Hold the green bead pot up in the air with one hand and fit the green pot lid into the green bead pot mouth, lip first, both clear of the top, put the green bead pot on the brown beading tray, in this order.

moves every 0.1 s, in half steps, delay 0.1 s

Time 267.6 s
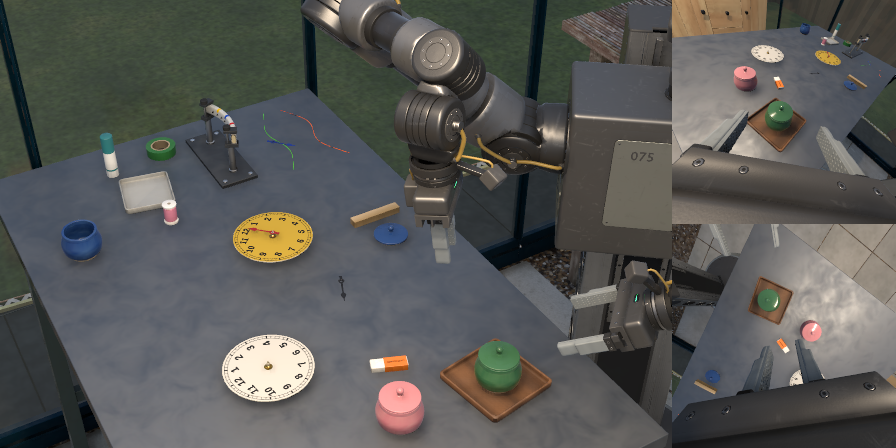C537 R534738542513599496474500404032e499671604 L579771538419550530535500594095e693720497

hold
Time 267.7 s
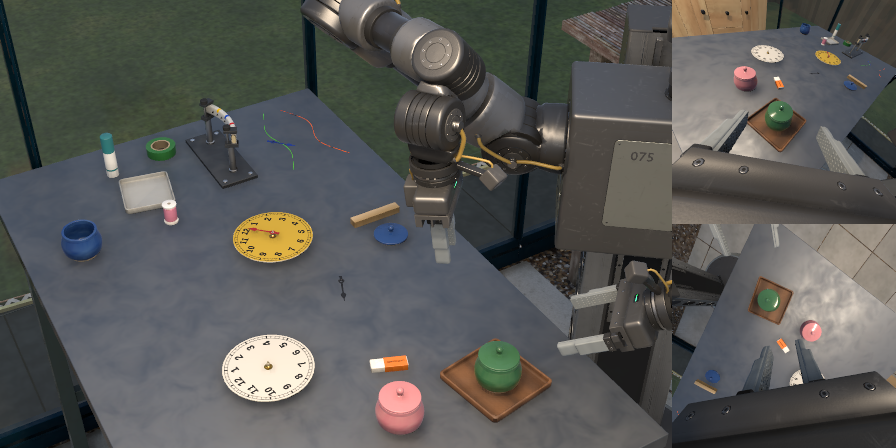C537 R534738542513599496474500404032e499671604 L579771538419550530535500594095e693720497

done
